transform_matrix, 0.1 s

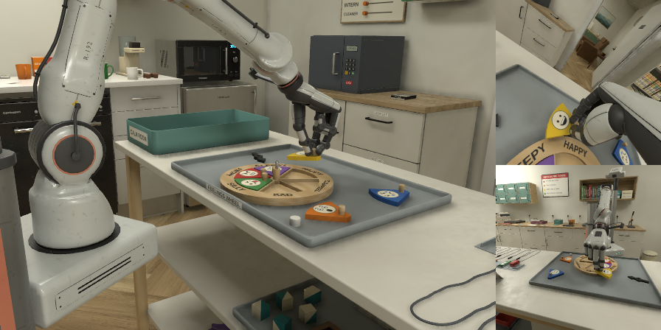R 615 -293 80, 7 -4 -100, 83 -55 8, 2, tips 22 55 177, 34 76 179, 9 80 177, -14 60 82, -31 58 74. Base. Camera -505 -677 366, 85 44 -28, 46 -89 1
matrix: 0.550 0.832 0.067 0.615 0.835 -0.549 -0.036 -0.293 0.007 0.076 -0.997 0.080; gripper: 0.002; thumb: 0.022 0.055 0.177; index: 0.034 0.076 0.179; middle: 0.009 0.080 0.177; ring: -0.014 0.060 0.082; little: -0.031 0.058 0.074
base: 0.000 0.000 0.000

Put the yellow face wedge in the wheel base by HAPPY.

matrix: 0.654 0.753 0.074 0.606 0.756 -0.653 -0.045 -0.291 0.014 0.085 -0.996 0.080; gripper: 0.000; thumb: 0.023 0.062 0.175; index: 0.033 0.072 0.177; middle: 0.009 0.077 0.177
